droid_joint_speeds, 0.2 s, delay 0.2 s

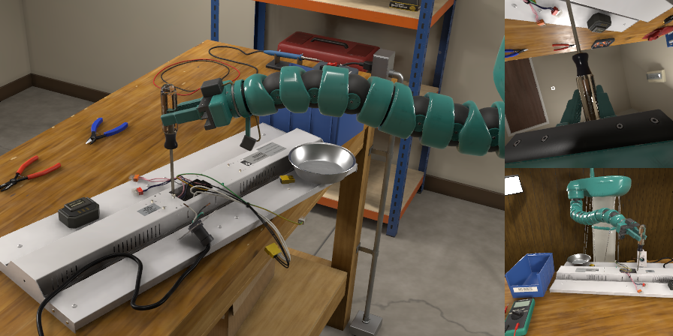R joints -35 27 -16 6 -4 -11 0, 572 599 228, 40 86 -32, -90 43 1, 25. Torso joints 701. Camera -632 849 808, 82 -29 -49, -31 -95 3

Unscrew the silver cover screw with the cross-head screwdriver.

[-0.04, 0.00, 0.12, 0.00, 1.01, -0.03, -1.05, 1.00, 0.002]
